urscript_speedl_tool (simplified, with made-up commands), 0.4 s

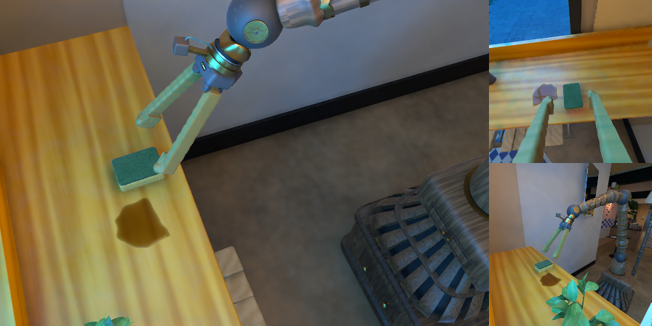R -140 864 589, -56 79 -24, -39 0 92, 95. Camera 2055, 3 84 53, 100 -4 0

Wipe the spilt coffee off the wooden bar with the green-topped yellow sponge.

speedl(in_tool([-0.004, 0.004, 0.038, 0.00, 0.00, 0.00]), a=5)
rq_move(82)
